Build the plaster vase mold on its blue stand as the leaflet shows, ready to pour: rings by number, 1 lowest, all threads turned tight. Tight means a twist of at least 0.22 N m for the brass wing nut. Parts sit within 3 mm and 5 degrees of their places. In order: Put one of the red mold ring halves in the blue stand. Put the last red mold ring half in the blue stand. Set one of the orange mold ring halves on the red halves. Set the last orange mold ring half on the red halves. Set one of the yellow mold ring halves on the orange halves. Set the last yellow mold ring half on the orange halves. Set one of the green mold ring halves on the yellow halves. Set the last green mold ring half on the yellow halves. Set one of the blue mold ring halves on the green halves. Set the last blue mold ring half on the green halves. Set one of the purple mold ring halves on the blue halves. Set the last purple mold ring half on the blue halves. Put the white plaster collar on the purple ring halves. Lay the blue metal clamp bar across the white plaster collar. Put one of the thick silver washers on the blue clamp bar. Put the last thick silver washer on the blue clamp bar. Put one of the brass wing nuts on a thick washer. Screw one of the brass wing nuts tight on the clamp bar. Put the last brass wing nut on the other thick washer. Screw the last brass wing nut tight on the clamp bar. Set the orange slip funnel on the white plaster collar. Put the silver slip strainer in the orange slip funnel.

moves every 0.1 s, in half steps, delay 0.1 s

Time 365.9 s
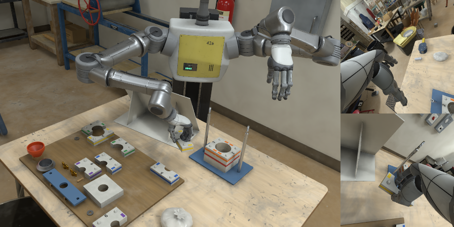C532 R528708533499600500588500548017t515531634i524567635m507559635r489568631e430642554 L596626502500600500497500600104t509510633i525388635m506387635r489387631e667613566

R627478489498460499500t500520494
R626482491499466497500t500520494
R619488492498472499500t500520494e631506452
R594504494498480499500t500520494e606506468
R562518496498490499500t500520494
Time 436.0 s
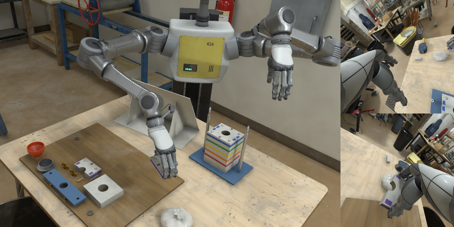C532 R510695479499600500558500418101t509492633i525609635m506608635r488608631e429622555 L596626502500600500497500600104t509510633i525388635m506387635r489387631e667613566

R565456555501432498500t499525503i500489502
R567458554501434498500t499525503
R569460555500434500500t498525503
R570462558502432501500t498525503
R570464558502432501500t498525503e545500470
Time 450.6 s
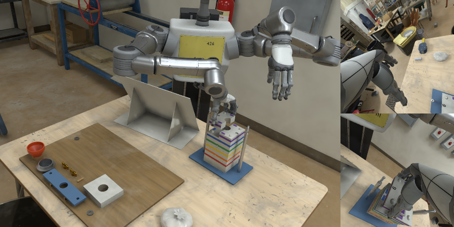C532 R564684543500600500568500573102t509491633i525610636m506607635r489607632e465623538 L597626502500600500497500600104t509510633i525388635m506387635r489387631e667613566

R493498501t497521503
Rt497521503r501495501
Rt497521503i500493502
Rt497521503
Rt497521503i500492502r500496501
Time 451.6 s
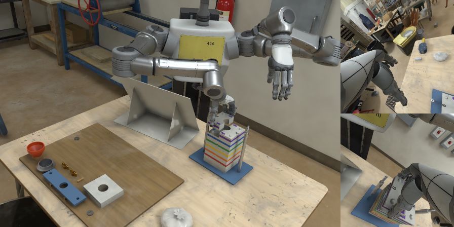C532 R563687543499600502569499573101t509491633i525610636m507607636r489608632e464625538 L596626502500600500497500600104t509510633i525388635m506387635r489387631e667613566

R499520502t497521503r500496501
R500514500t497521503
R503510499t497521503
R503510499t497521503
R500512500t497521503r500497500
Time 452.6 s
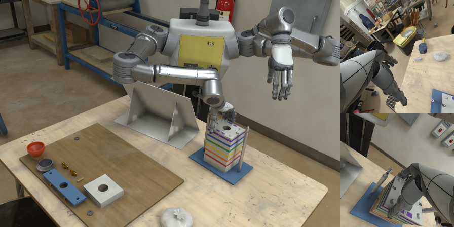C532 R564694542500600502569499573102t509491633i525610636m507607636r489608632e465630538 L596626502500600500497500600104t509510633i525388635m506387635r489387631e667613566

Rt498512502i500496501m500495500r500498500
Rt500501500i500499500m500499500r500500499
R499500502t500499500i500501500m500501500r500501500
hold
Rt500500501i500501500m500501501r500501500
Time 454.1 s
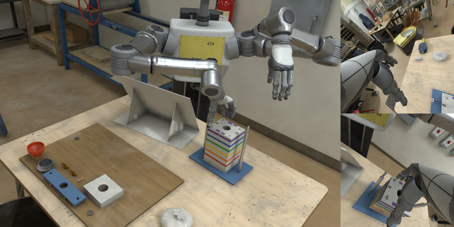C532 R558681534500600499570501571104t507477627i525612635m507615633r489616629e460622540 L597626502500600500497500600104t509510633i525388635m506387635r489387631e667613566

R416502416502526501500r500510495
R406518427500534500500i500510493e428508526
R399526438499540502500i500503498e420506533
R394532447499542502500e420506537
R396536453500544500500e419510544
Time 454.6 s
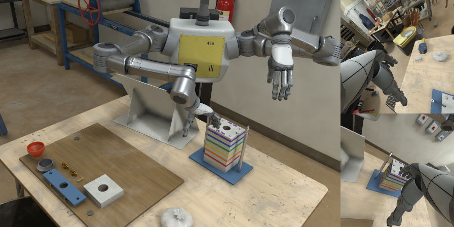C532 R534686515500600500589500546104t507478627i525625627m507625628r489625624e441624547 L596626502500600500497500600104t509510633i525388635m506387635r489387631e668613567

R397536455500546500500i500499500e426510544
R398538458499550502500e428510548
R401536462497550501500e435504549
R400536463497550501500e443504546
R401536462500550500500e451506543
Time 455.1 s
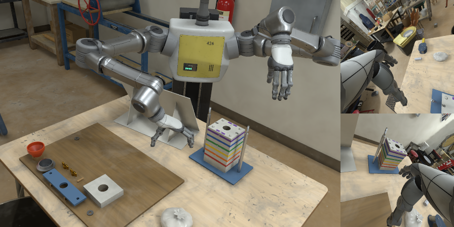C532 R507696503500600500600500503104t507478627i525624627m507625628r489626624e422625560 L596626502500600500497500600104t509510633i525388635m506387635r489387631e668613566

R401538462500550500500e456508541
R399538461497548501500e462508537
R399538461497548501500e469508532
R397538460499548502500e476506526
R398536458499546502500e481512522
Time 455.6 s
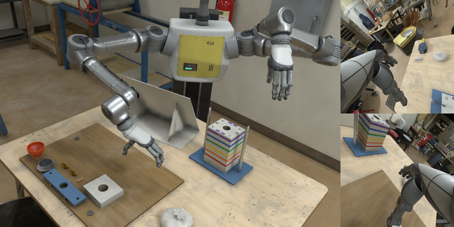C532 R480707493500600501592500460104t507478627i525624627m507625628r489626624e412626570 L596626502500600500497500600104t509510633i525388635m506387635r489387631e667613566

R396538457497542501500e486514515
R396542457497538501500e492520507
R399546461499534502500e496526503
R413552465499528502500e503534495
R442556477497516501500e507536490
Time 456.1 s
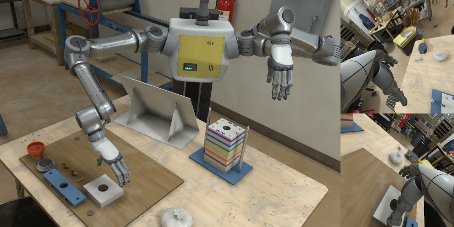C532 R453718482500600501573501432104t507478627i525624627m507625628r489626624e410632573 L596626502500600500497500600104t509510633i525388635m506387635r489387631e668613566

R472552489497506501500
R493528497499502502500
R500508500
hold
hold
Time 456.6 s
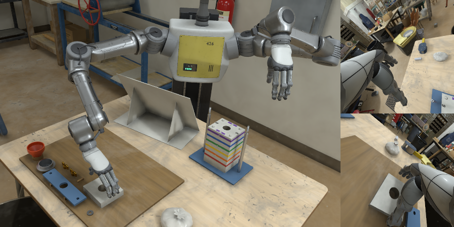C532 R449726480500600501571500430104t507478627i525624627m507625628r489626624e410636572 L596626502500600500497500600104t509510633i525388635m506387635r489387631e667613566

hold
hold
R505496503
R506496501
hold
hold
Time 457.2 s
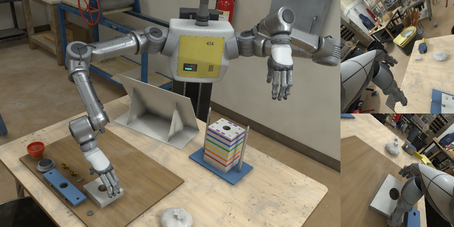C532 R450726480500600500571500430104t507478627i525624627m507625628r489626624e411636572 L596626502500600500497500600104t509510633i525388635m506387635r489387631e667613566

hold
R503514504
R500532504
R501538503
R501530503
R501516503
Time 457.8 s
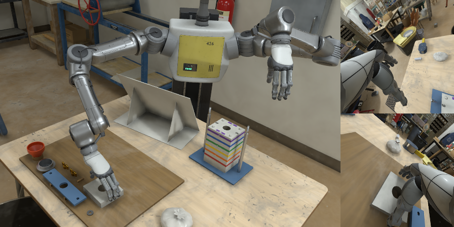C532 R450732480500600501571500430104t507478627i525624627m507625628r489626624e412640571 L596626502500600500497500600104t509510633i525388635m506387635r489387631e667613566

R501504503498500499500
hold
Rt500502501i500499501m500498501r500498501
Rt501505502i500495503m500495503r500494504
Rt501505502i500495503
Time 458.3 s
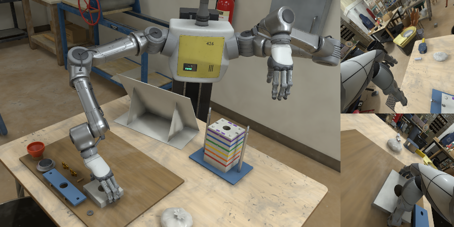C532 R450734480500600500571500430104t508479627i525624628m507624629r489624625e412641571 L596626502500600500497500600104t509510633i525388635m506387635r489387631e667613566

Rt500504502i500495503m500496503r500495503
Rt500503502i500496503m500496503r500494503
Rt500498499i500496503m500496503r500494503
Ri500500499m500495503
Ri500500499m500494502r500501500
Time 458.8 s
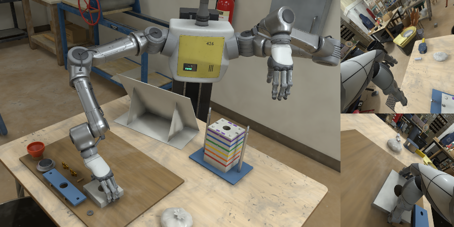C532 R450733480500600500571500430104t508482628i525619632m507617634r489616630e412641571 L596626502500600500497500600104t509510633i525388635m506387635r489387631e667613566

Rt500502501i500496502m500499500r500499500
Rt500514504i500489505m500496500r500497501
Rt500526506i499481506m500491501r500495501
Rt500534505i499476506m500487501r500494501
Rt500532504i499475506r500493502
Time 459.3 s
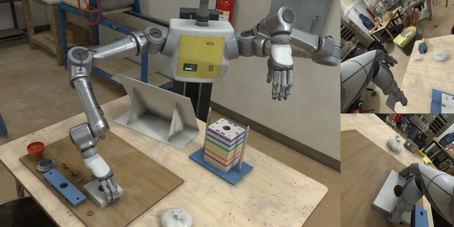C532 R450733480500600500571500430104t508485630i525618633m507616634r489616630e412641571 L596626502500600500497500600104t509510633i525388635m506387635r489387631e667613566

Rt499532503
Rt499532503i499476505
Rt499531503r500492502
Rt499531503m499486501
R504494502t499530503
R507466503t499530503
R514434507t499530503e493460506
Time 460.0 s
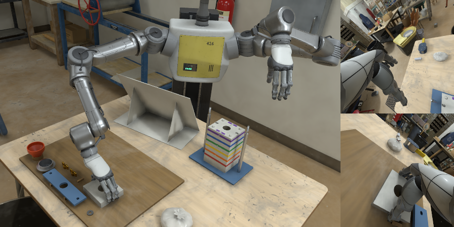C532 R450733480500600501571501430104t508485631i525617632m507616634r489616630e411639571 L596626502500600500497500600104t509510633i525388635m506387635r489387631e667613566

R542416518t499530503r500491502
R577416530500500500500t498530503
R599430538t498530503m500485502
R606440537t498530503
R609448541t498530503
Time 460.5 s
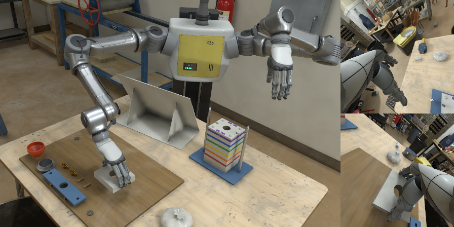C532 R466715486500600500571501429104t508485631i525617632m507616634r489616630e410626573 L596626502500600500497500600104t509510633i525388635m506387635r489387631e668613566

R609448541t498529502
R609448541t498529502e519492478
R611448542499498497500t498529502e524492474
R608450543t498528502m499484501
R606448542500498500500t498528502
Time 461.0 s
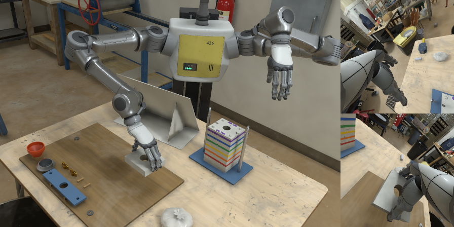C532 R494702496500600500571500430104t508486631i525618632m507617634r489617630e414623569 L596626502500600500497500600104t509510633i525388635m506387635r489387631e667613566

R607450540t498527502
R607448540t497527502
R606448542t497527502e551492453
R606448542501498498500t497527502i498475506r500490502e558484452
R608450543t497527502m499483502e566484450
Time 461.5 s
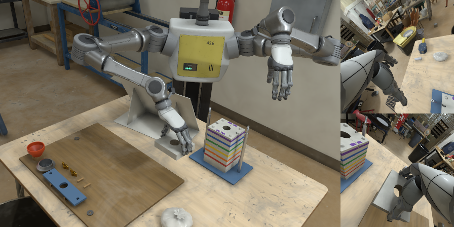C532 R522689506500600500572500430104t508486631i525618632m507617634r489617630e426621558 L596626502500600500497500600104t509510633i525388635m506387635r489387631e667613566

R607452544t497527502e572486450
R606454546498498499500t497526502e580484452
R606458553t497526502m500483502
R602464560t497526502
R599472567500498500500t496526502
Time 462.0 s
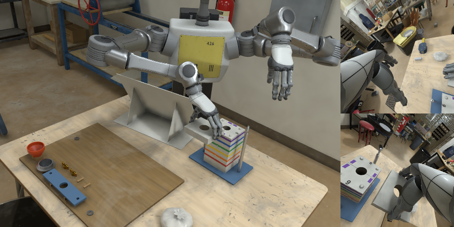C532 R551678518500600500572500431104t508486631i525618632m507617634r489617630e446617546 L596626502500600500497500600104t509510633i525388635m506387635r489387631e667613566

R593486575t496526502
R582504579t496525502e587504471
R559522566t496525502
R535532543t496525502
R514522522t496525502
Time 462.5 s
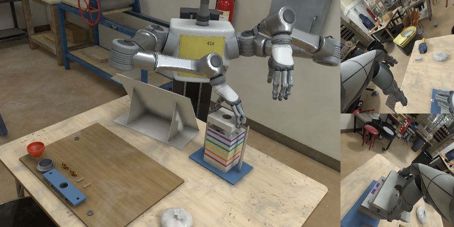C532 R572679535500600500573500431104t508486631i525618632m507617634r489617630e465620539 L597626502500600500497500600104t509510633i525388635m506387635r489387631e667613566

R501508507t495525502
Rt495525502
Rt495524502
Rt495524502
Rt495524502
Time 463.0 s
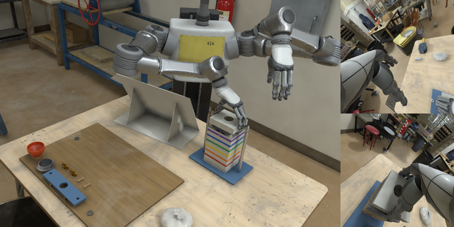C532 R573682537500600500573500432104t508485631i525618632m507616634r489616630e466621538 L596626502500600500497500600104t509510633i525388635m506387635r489387631e667613566

R496496503t495524502
R494496504t495524502
Rt495524502
Rt495524502
Rt495524502
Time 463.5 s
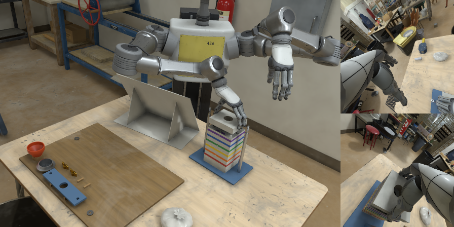C532 R572682537500600500573500432104t508485631i525618633m507616634r489616630e466621538 L596626502500600500497500600104t509510633i525388635m506387635r489387631e667613566

Rt495524502r500490503
R497500501t495524502
R497508501500502500500t495524502m500483502r500489503
R499514502t495524502r500488503
R498516504t495524502
R498514504t495525502
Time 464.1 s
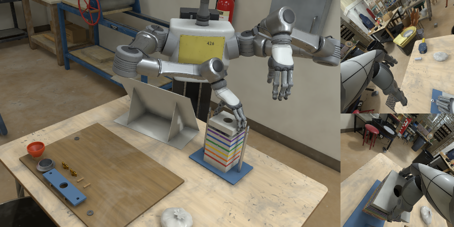C532 R572685537500600500572500431104t508485631i525618633m507616634r489616631e466624538 L597626502500600500497500600104t509510633i525388635m506387635r489387631e667613566

R498514504t495525502
R499510502t495525502r500488503
Rt495525502
Rt495525502
R496500503498500499500t495525502m499482502r500487503
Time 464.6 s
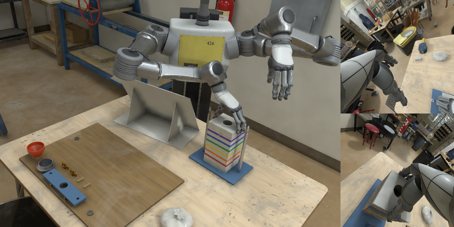C532 R572687537499600501572501431104t508485631i525618633m507616634r489616631e466626538 L597626502500600500497500600104t509510633i525388635m506387635r489387631e667613566

R496500503t495525502
Rt495525502
R497502501t497514502i500486504m500490501r500493502
R497500501t500501500i500499500m500499500r500499500
Rt500499500i500501500m500501500r500501500
Rt500499500m500501500r500501499
Rt500500499i500500499m500501499
Ri500502499r500501499
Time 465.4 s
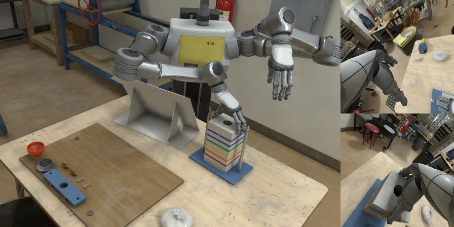C532 R572687537500600500572500431104t508481630i525621632m507618634r489618630e466626538 L597626502500600500497500600104t509510633i525388635m506387635r489387631e667613566

Rt500497497i500504496m500504497r500504498
Rt499495496i499503496m500507495r500508495
R499498502t500496497i500504495m500505496r500506496
R499488502t500499500i500501499r500503497
R495456497t500499500r500500499
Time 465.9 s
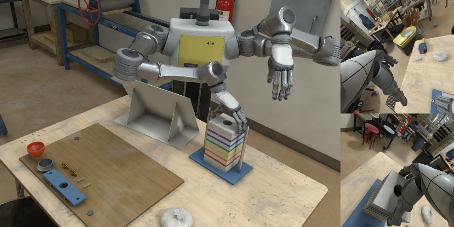C532 R572687537500600500572500431104t508480627i525624627m507624629r489625625e466626538 L596626502500600500497500600104t509510633i525388635m506387635r489387631e667613566

R481434484t500503502m499497502r500495503
R453438455500502500500t501507504i500496503m499493504r500492505e444448520
R423460428500508500500t501510506i500493505m500490506r500489506e423466527
R402486422500514500500t501507504i500490506m500489504r500489504e411486533
R391506431500520500500t500501500i500489505m500489502r500489502e412502536
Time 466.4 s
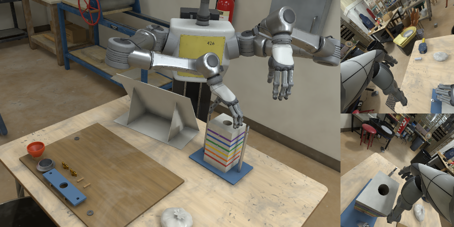C532 R561675525500600500570500428104t508486632i525620632m506616634r489615630e451616544 L597626502500600500497500600104t509510633i525388635m506387635r489387631e667613566

R385518443500526500500t500502501i500488503m500489501r500489500
R385524454500530500500t501505501i500489501m500489500r500490500
R381530461500532500500t501509502i500490500m500489500r500490500
R380534463499534502500t502510501i500490500m500490500r500495500e425522546
R380536467499536502500t502510500i500490500m500495500r500495500e436514547
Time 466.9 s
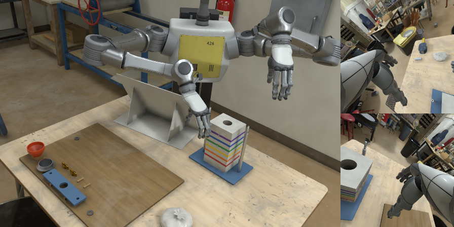C532 R531681512501600500550500413088t509495634i525601636m506598635r489598631e429621555 L596626502500600500497500600104t509510633i525388635m506387635r489387631e668613566

R381536470499538502500t502510500i500496500m500496500r500496500
R381536470499540502500t501506500i500497500
R381536470499542502500t501505500
R381536470500542500500i500499500
R381534470500542500500t500511500i500495500m500497500e463510540
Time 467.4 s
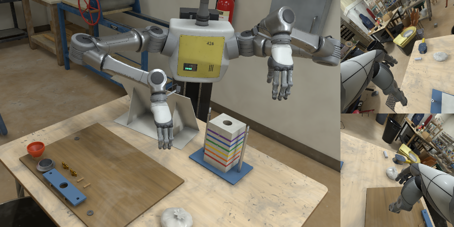C532 R499691503500600500516500401070t511507634i525593636m506592635r489593631e414625569 L596626502500600500497500600104t509510633i525388635m506387635r489387631e667613566

R381534470499542502500t500502500i500499500m501500500e470506535
R382536468499542502500m500501500e475510530
R381538470499542502500e482514525
R381534470499540502500t500499500
R383534471499538502500
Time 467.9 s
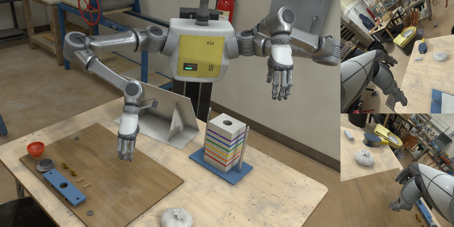C532 R468701495500600500478500402066t512510634i525592636m506592635r489593631e407627578 L596626502500600500497500600104t509510633i525388635m506387635r489387631e667613566

R381534470499538502500
R382536468499536502500
R384536469499534502500e496512503
R384534469499532502500
R384534469497528501500
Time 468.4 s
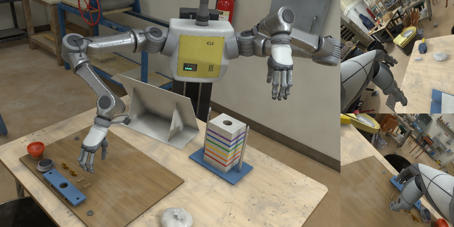C532 R436711487500600501448501415066t512510634i525592636m506592635r489593631e404631581 L596626502500600500497500600104t509510633i525388635m506387635r489387631e668613566

R388542471497526501500
R399548474499520502500
R433556483499512502500e512536484
R467550491497506501500e513528482
R491530496e510520489
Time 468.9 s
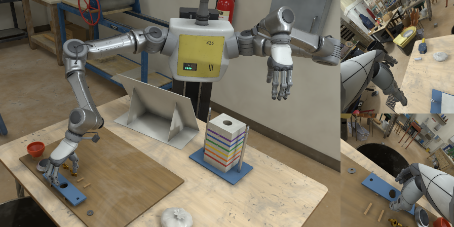C532 R411724480501600501433501426066t512510634i525592636m506592635r489593631e406638579 L596626502500600500497500600104t509510633i525388635m506387635r489387631e667613566

R500506500
hold
hold
hold
hold
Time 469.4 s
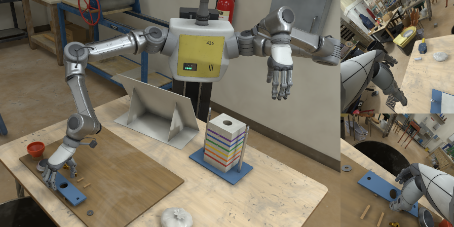C532 R410726480500600500433500426066t512510634i525592636m506592635r489593631e406639579 L596626502500600500497500600104t509510633i525388635m506387635r489387631e668613566

R504496500
R506496501
hold
hold
hold
R501512503
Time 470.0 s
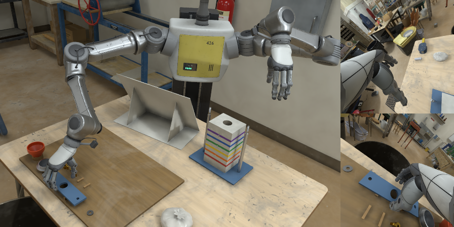C532 R411726480500600500433500426066t512510634i525592636m506592635r489593631e406639579 L596626502500600500497500600104t509510633i525388635m506387635r489387631e668613566

R501528503
R501532503
R501526503
R501514503
hold
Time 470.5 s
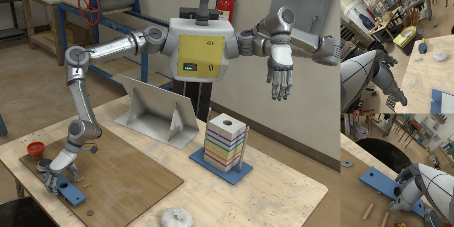C532 R411733480500600500433500426066t512510634i525592636m506592635r489593631e407643578 L596626502500600500497500600104t509510633i525388635m506387635r489387631e668613566

hold
Rt500502500i500499500m500498500r500498500
Rt501506500i500496500m500495500r500495500
hold
Rt501505500i500496500m500495500r500495500
Rt501504500i500495500m500495500r500495500
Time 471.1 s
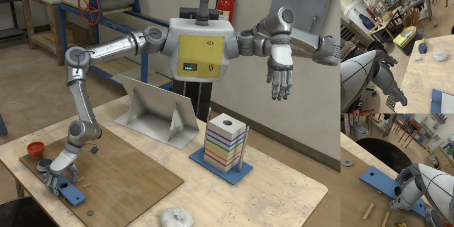C532 R411733480500600500433500426057t513515634i525588636m506588635r489589631e407643578 L596626502500600500497500600104t509510633i525388635m506387635r489387631e668613566

Rt501504500i500495500m500495500r500495500
Ri500495500m500495500r500495500
Rt500504500i500497500m500499500r500495500
Rt501517498i500492499m500496499r500498500
Rt502529494i499486497m500493498r500496499
Rt503532492i499484496m500492497
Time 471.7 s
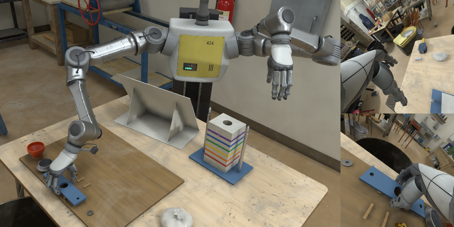C532 R411733480500600500433500426048t513519634i525583635m506583635r489583631e407643578 L596626502500600500497500600104t509510633i525388635m506387635r489387631e668613566

Rt503533491i499482496m500489497r500495499
Rt503532492
Rt503532492
Rt503532491m500490498
Rt503532491
Rt503532491
Rt503532492
R501496503t503532492
Rt503532492
Rt503532492
Rt503532492
Rt503532492
R507478503499498502500t503532492
R516448508500496500500t503532492
R545428517500484500500t503532492
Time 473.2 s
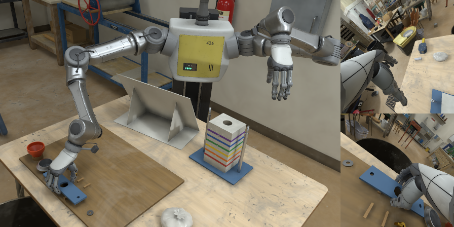C532 R412729480500600500434500425048t513519634i525583635m507583635r489583631e406641579 L596626502500600500497500600104t509510633i525388635m506387635r489387631e668613566

R580428532500470500500t503532492e485452517
R607440540500458500500t503532492
R613450543501450498500t503532492
R614456541503444499500t503532492
R609458541503442499500t503532492
